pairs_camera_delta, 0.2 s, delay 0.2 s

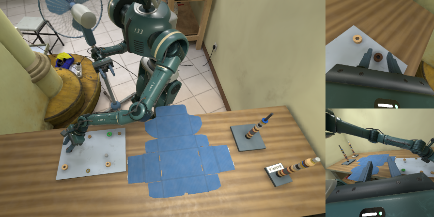R -304 -188 977, 51 73 -46, -86 41 -29, 42. L -520 207 939, -63 71 31, -57 -70 43, 42. Base. Camera 967, 1 -54 -84

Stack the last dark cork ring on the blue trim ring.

R: position x=+0 y=+0 z=+0 | L: position x=-3 y=+4 z=+4 rotation rx=-0.8 ry=-0.6 rz=+0.4
